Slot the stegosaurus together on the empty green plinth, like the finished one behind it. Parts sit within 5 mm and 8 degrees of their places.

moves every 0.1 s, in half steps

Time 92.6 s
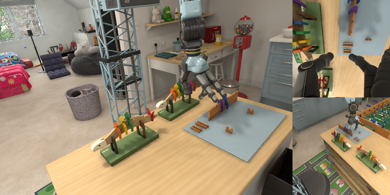C526 R552591441504600496565495424047t500464676i530624657m500534678r470625657e538422499

R601524542
R603522541500498500500e569526554
R597524540
R590526537
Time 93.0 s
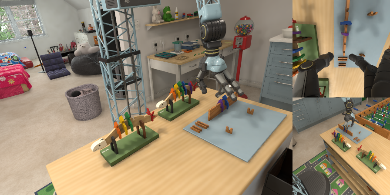C526 R573596450503600497565496424047t500464676i530624657m500534678r470625657e553429510

R574532531
R557532522500500500500
R533528513
R515522506
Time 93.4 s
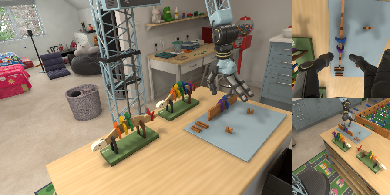C526 R586602456502600497565496424047t500464676i530624657m500534678r470625657e561437516

R504514503
hold
hold
hold
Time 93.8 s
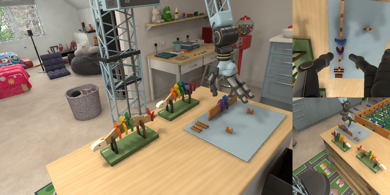C526 R587603456502600497565496424047t500464676i530624657m500534678r470625657e561438516

R500512500
R500522500
R498538502
R498550502
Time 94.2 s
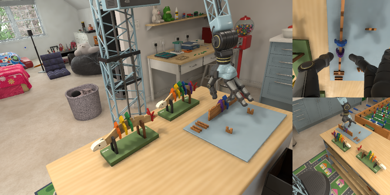C526 R587609456502600497565496424047t500464676i530624657m500534678r470625657e561442516

R498552502
R500544500498500498500t500502500m500498500
R500532500m500497500
R498522502t500509498i500498502m500486497r500497503
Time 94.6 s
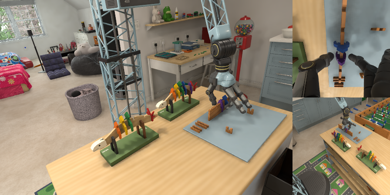C526 R586617456503600496565495424043t500466676i530624657m500532678r470625657e560450514

Rt500502500i500500499m500498500r500500499
Rr500500499
R498502500t500500501m500501501r500502498
Rt500504501m500496501
